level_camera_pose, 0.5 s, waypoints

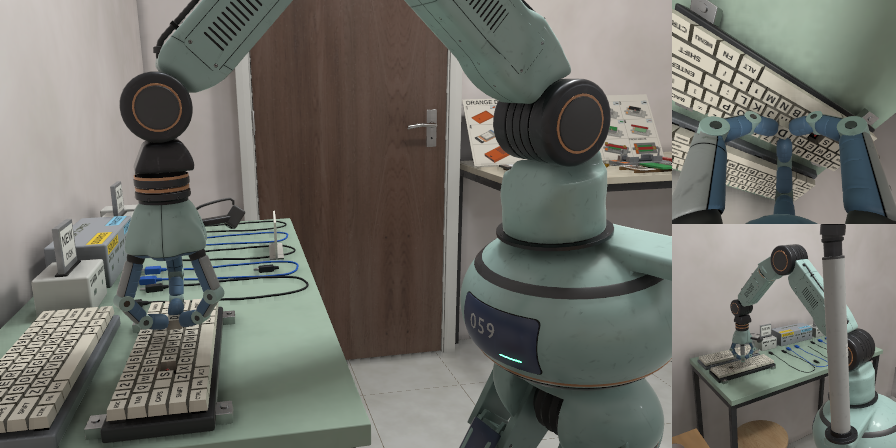R -197 266 623, 0 100 0, 19 0 -98, 15, tips 0 -16 132, 13 7 133, -14 9 133. Base. Camera 1173, -1 23 97, 100 2 0
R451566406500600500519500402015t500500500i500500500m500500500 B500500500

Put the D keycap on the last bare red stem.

R452569391500600499519499402000t500502499i496499498m502498498
